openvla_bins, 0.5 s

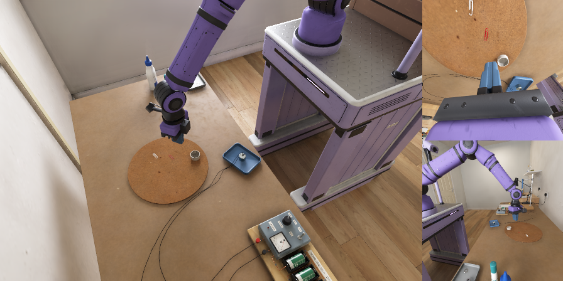R -113 -6 910, 2 64 77, 40 -71 58, 0. Camera 810, -2 -64 -77

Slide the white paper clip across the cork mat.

66 134 137 129 165 173 0
